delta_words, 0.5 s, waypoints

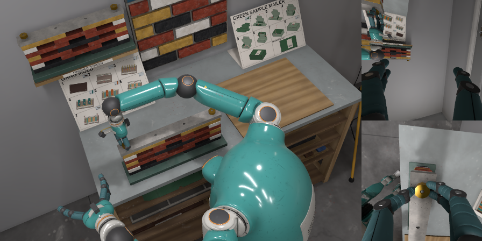R -357 1205 920, -1 100 0, -52 0 85, 23, tips 0 -21 145, 12 17 146, -12 21 147. L -396 960 551, -62 24 74, -77 0 -64, 126, tips 0 75 145, 12 -74 147, -12 -74 147. Base. Camera 1421, -8 76 65, 99 10 0

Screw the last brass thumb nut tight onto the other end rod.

R right 20 up 50 tipaway 0 open 36t500483500i500521500m500517500 L right 0 B500500500
